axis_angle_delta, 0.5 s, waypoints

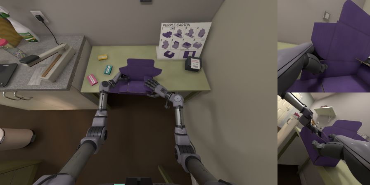R 548 -105 803, 38 52 -76, 45 61 65, 70, tips 69 64 100, 30 144 95, 5 153 102, -20 145 98, -44 122 85. L 661 88 838, 19 -84 -51, -94 -1 -34, 0, tips 15 -44 123, 21 -57 125, 5 -53 125, -11 -50 121, -29 -52 109. Base. Head 0 66. Camera 220 0 1511, 41 0 -91, 0 -100 0

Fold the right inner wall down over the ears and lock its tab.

right position: 0.0 0.0 0.0; rotation: -0.99 0.06 0.12 0.3; gripper: 8.2; thumb: 0.1 -1.3 0.4; index: -0.1 -0.2 0.2; middle: 0.0 0.0 -0.1; ring: 0.0 0.0 0.0; little: 0.0 0.0 0.0
left position: 0.0 -0.1 0.0; rotation: 0.95 0.16 0.27 0.3; thumb: 0.4 -3.1 -1.7; index: -0.2 2.2 -1.1; middle: 0.0 1.4 -0.8; ring: 0.0 0.5 -0.2; little: 0.0 0.0 0.0
base: 0.0 0.0 0.0
